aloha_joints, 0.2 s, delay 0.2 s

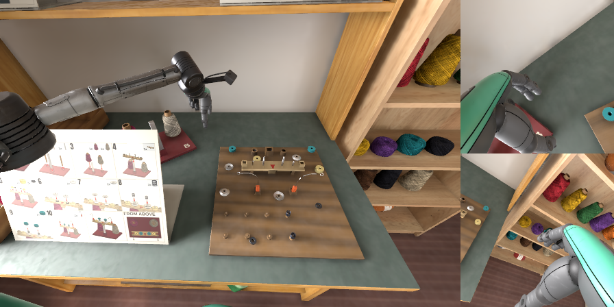R joints 46 91 10 117 98 -102 29, 352 -371 435, 0 0 -100, 100 0 0, 96, tips 15 -12 123, 21 106 124, 4 106 125, -13 107 122, -28 104 102. L joints 89 44 -84 85 54 -71 59, 639 222 156, -1 0 -100, -97 -23 1, 68, tips 15 -5 125, 24 -89 126, 6 -88 126, -10 -40 66, -21 -39 60. Torso joints 270. Base. Head 12 39. Camera 126 18 507, 70 17 -70, 21 -98 -2
[1.560, 0.770, -1.468, 1.483, 0.950, -1.230, 1.028, 0.71, 0.015, -0.005, 0.125, 0.024, -0.089, 0.126, 0.006, -0.088, 0.126, -0.010, -0.040, 0.066, -0.021, -0.039, 0.060, 0.802, 1.591, 0.180, 2.051, 1.704, -1.772, 0.499, 1.00, 0.015, -0.012, 0.123, 0.021, 0.106, 0.124, 0.004, 0.106, 0.125, -0.013, 0.107, 0.122, -0.028, 0.104, 0.102, 0.270, 0.000, 0.000, 0.000, 0.214, 0.675]

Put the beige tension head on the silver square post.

[1.542, 0.608, -1.492, 1.573, 0.862, -1.339, 1.228, 0.71, 0.015, -0.005, 0.125, 0.024, -0.089, 0.126, 0.006, -0.089, 0.126, -0.010, -0.040, 0.066, -0.021, -0.039, 0.060, 0.802, 1.590, 0.179, 2.051, 1.703, -1.772, 0.499, 1.00, 0.015, -0.012, 0.123, 0.021, 0.106, 0.124, 0.004, 0.106, 0.125, -0.013, 0.107, 0.122, -0.028, 0.104, 0.102, 0.270, 0.000, 0.000, 0.000, 0.217, 0.675]
